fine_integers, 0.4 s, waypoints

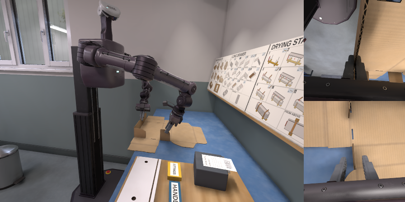R 460 -74 83, -42 14 -90, 0 99 16, 33. L 251 126 57, 0 -57 -82, 100 0 0, 3. Base. Camera 497 -876 437, -16 96 -22, 98 17 3
45973,-7353,8266,533,-27042,-2165,3301,25146,12587,5692,18725,18706,-5853,256,0,0,0

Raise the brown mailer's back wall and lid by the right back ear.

45838,-7857,4110,1347,-25533,-4299,2501,25135,12478,5715,18667,18741,-5941,0,-6,0,2
